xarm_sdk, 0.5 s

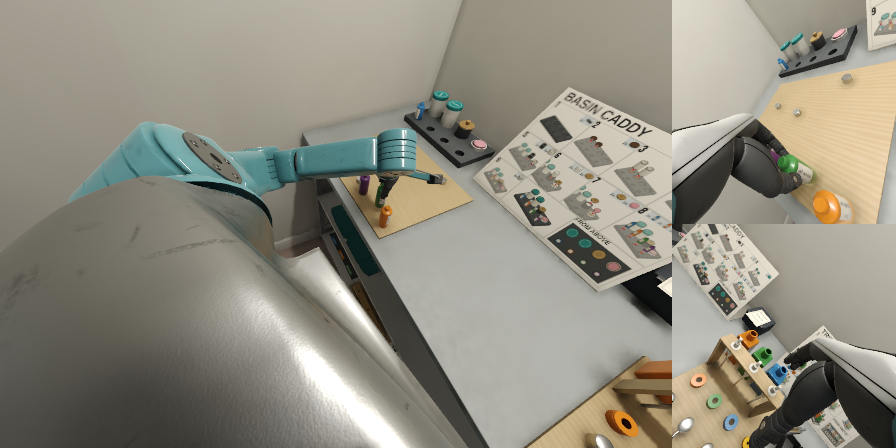R 461 -391 261, 0 -1 -100, 100 0 0, 96, tips 15 -12 123, 21 106 124, 4 106 125. L 447 334 96, 0 0 -100, -64 -77 0, 13, tips 15 -27 124, 15 -67 126, 7 -44 67. Base. Camera 106 59 539, 32 47 -82, 83 -56 0
right.set_servo_cartesian([460.6, -391.4, 261.4, 179.9, 0.3, 90.1])
right.set_gripper_position(850)
right.move_thumb(15.0, -12.0, 123.1)
right.move_index(21.2, 105.6, 124.3)
right.move_middle(4.0, 106.3, 125.3)
left.set_servo_cartesian([447.2, 333.8, 96.4, -179.9, 0.1, -39.6])
left.set_gripper_position(119)
left.move_thumb(15.2, -27.0, 124.4)
left.move_index(14.7, -66.7, 125.5)
left.move_middle(6.9, -44.1, 66.7)
base.move(0.0, 0.0, 0.0)

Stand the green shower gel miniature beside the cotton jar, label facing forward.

right.set_servo_cartesian([460.6, -391.4, 261.3, 179.9, 0.3, 90.1])
left.set_servo_cartesian([459.4, 368.8, 176.6, -180.0, 0.0, -44.3])
left.set_gripper_position(0)
left.move_thumb(15.7, -36.9, 122.3)
left.move_index(16.1, -56.9, 123.3)
left.move_middle(6.9, -44.1, 63.2)
base.move(0.1, 0.2, 0.0)
